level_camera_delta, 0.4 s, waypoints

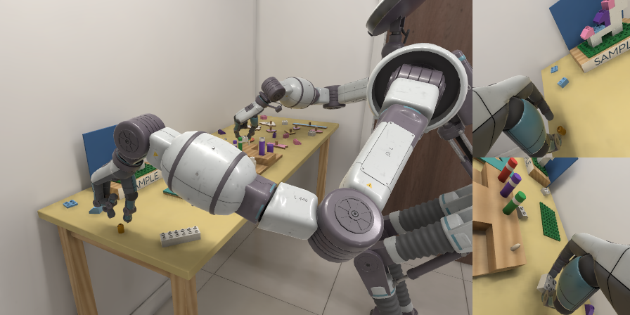R 32 407 1411, -8 94 34, -98 0 -22, 13, tips 21 35 153, 23 81 154, 9 55 80. L -302 403 702, 0 100 0, 93 0 -37, 17, tips 22 -32 153, 23 -84 155, 9 -54 93. Base. Camera 461, 0 34 94, 100 1 0

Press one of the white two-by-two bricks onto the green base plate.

R415468464500545499487t501512497i502489497m500500499 L500500500500500500499t500501501i500500500m500500500 B500500500
